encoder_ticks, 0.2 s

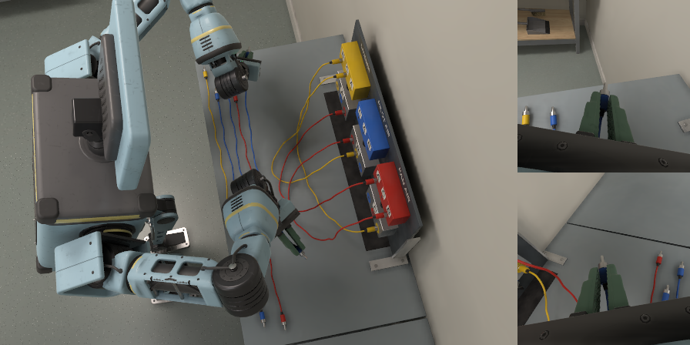R joints 140 25 -127 121 70 -102 -32, 485 -254 173, 44 -68 -58, -84 -54 -1, 11. L joints 133 42 -126 123 61 -109 -34, 462 351 146, 30 75 -59, 92 -39 -2, 11. Torso joints 443. Base. Camera 375 -564 1553, 3 36 -93, 98 -18 -3
3638,2330,600,3421,2842,884,1682,11,3560,2522,613,3453,2747,806,1656,11,443,0,0,2048

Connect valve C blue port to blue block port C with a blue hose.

3686,2344,620,3425,2815,927,1570,0,3592,2496,636,3456,2752,822,1597,0,445,0,0,2048
